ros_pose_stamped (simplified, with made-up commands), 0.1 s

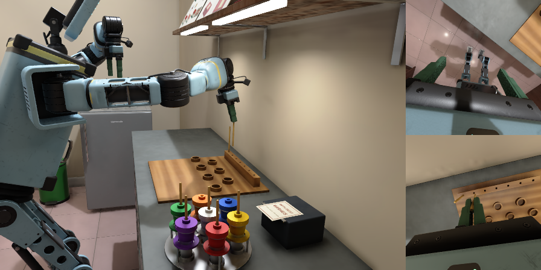R 675 -323 204, 25 -9 -96, -35 -94 0, 5. L 348 115 364, 0 0 -100, 0 -100 0, 110. Base. Camera -129 -1251 456, 56 79 -26, 82 -57 1
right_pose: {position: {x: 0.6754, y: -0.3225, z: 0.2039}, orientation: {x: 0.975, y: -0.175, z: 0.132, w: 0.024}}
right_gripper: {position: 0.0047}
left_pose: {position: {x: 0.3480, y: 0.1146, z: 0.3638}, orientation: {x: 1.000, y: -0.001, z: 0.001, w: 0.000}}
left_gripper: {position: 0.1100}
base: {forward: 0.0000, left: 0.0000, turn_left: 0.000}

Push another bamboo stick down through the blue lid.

right_pose: {position: {x: 0.6470, y: -0.3556, z: 0.2219}, orientation: {x: 0.969, y: -0.209, z: 0.131, w: 0.029}}
right_gripper: {position: 0.0000}
left_pose: {position: {x: 0.3477, y: 0.1144, z: 0.3638}, orientation: {x: 1.000, y: -0.001, z: 0.001, w: 0.000}}
base: {forward: -0.0001, left: -0.0001, turn_left: 0.000}
